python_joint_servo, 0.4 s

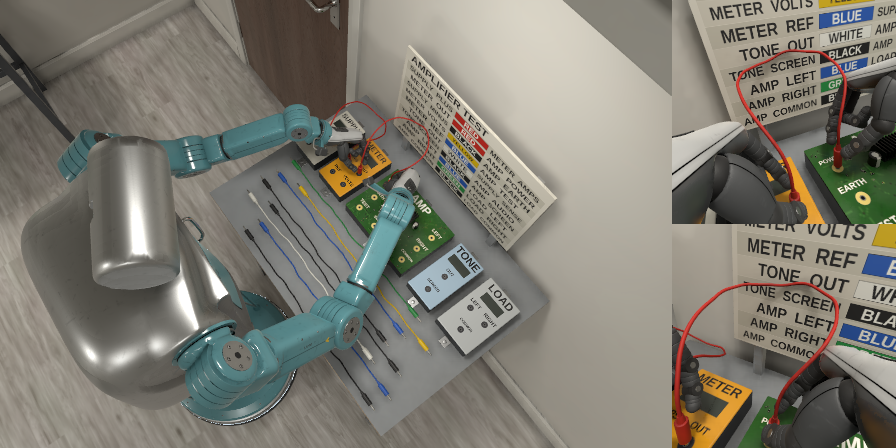R joints 48 5 -35 63 35 -51 34, 631 -12 87, -2 53 -85, 100 3 0, 7, tips 15 32 124, 15 63 126, 7 44 67. L joints 35 12 -25 83 32 -58 35, 591 77 87, 2 -53 -85, -100 -2 -1, 8, tips 15 -30 124, 15 -63 126, 6 -43 74. Torso joints 341. Base. Camera 156 -425 1348, 21 30 -93, 81 -58 0
right.servo_j([0.843, 0.089, -0.605, 1.097, 0.611, -0.882, 0.598])
right.gripper.move(0.007)
right.move_thumb(0.015, 0.032, 0.124)
right.move_index(0.015, 0.063, 0.126)
right.move_middle(0.007, 0.044, 0.067)
left.servo_j([0.619, 0.213, -0.442, 1.450, 0.553, -1.017, 0.604])
left.gripper.move(0.008)
left.move_thumb(0.015, -0.030, 0.124)
left.move_index(0.015, -0.063, 0.126)
left.move_middle(0.006, -0.043, 0.074)
torso.move(0.341)
base.move(0.000, 0.000, 0.000)

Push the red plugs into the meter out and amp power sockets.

right.gripper.move(0.002)
right.move_thumb(0.015, 0.035, 0.124)
right.move_index(0.016, 0.057, 0.125)
right.move_middle(0.007, 0.043, 0.075)
left.gripper.move(0.002)
left.move_thumb(0.015, -0.034, 0.124)
left.move_index(0.016, -0.058, 0.126)
